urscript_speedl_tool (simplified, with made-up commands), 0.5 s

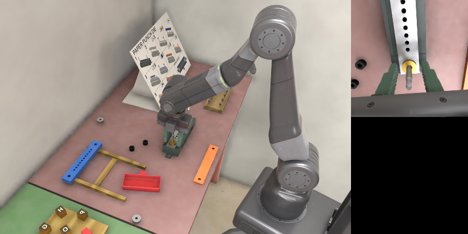R 51 850 869, 0 100 0, 93 0 -37, 39. Base. Camera 908, 5 65 76, 100 -7 0

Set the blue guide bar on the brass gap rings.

speedl(in_tool([-0.025, -0.034, -0.178, 0.00, 0.00, 0.00]), a=5)
rq_move(165)
set_base([0.000, 0.000, 0.000])
